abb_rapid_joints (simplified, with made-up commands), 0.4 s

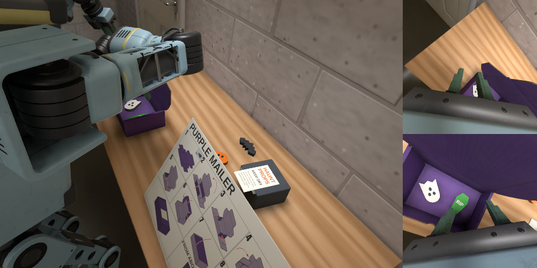R joints 99 7 -105 98 -117 91 -95, 446 -13 127, 33 -23 -92, 13 -95 29, 73. L joints 71 34 -42 100 49 -94 47, 584 216 252, 46 -11 -88, 4 -99 15, 30. Torso joints 484. Base. Camera -140 -593 677, 66 34 -67, 51 -86 6
T_ROB_R: MoveAbsJ [98.7,6.8,-104.7,97.6,-117.4,90.6,-95.5], v10, fine, tool0;
T_ROB_R: g_MoveTo 72.9;
T_ROB_L: MoveAbsJ [70.8,34.3,-42.1,100.2,48.6,-93.9,46.9], v10, fine, tool0;
T_ROB_L: g_MoveTo 29.9;
Set_torso [484.0];
Set_base [0.0,0.0,0.0];

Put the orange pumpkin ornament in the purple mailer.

T_ROB_R: MoveAbsJ [99.8,17.4,-114.2,118.3,-124.3,98.0,-83.8], v400, fine, tool0;
T_ROB_R: g_MoveTo 89.9;
T_ROB_L: MoveAbsJ [70.9,34.3,-42.1,100.2,48.5,-94.0,46.9], v10, fine, tool0;
